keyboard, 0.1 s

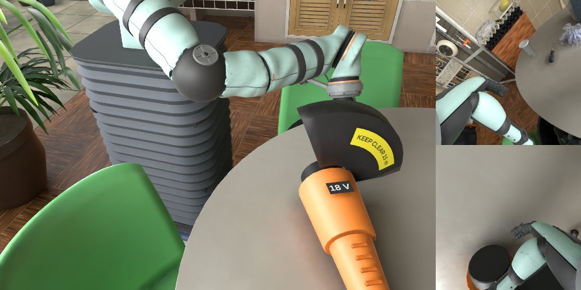R 188 452 491, -49 51 -71, 68 73 6, 81, tips 13 -18 99, 18 97 99, 3 98 101. L 302 169 740, 0 100 0, -94 0 33, 81, tips 13 10 103, 18 -89 104, 3 -90 105. Camera 529, -5 64 77, 100 7 0

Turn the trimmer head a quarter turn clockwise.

R> a5 f6 s8
